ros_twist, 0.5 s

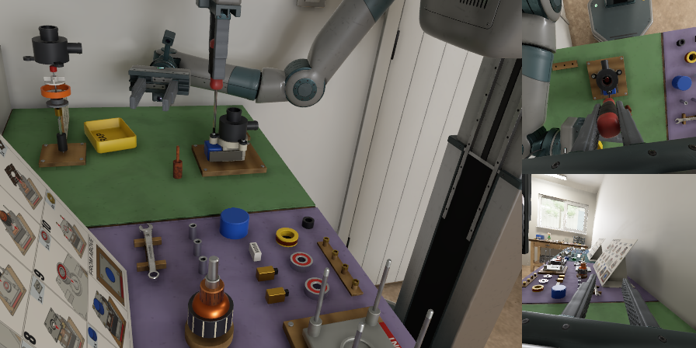R 655 -155 154, 26 97 0, 97 -26 0, 50. L 518 -184 210, 0 0 -100, 0 100 0, 29. Base. Camera 734 712 484, -31 -82 -48, -95 30 10

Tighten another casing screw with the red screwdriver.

right_twist: {linear: {x: 0.000, y: 0.000, z: 0.000}, angular: {x: 0.00, y: 0.00, z: 0.00}}
right_gripper: {position: 0.050}
left_twist: {linear: {x: -0.001, y: -0.002, z: 0.000}, angular: {x: -0.01, y: 0.00, z: -2.10}}
left_gripper: {position: 0.000}
cmd_vel: {linear: {x: 0.000, y: 0.000}, angular: {z: 0.000}}
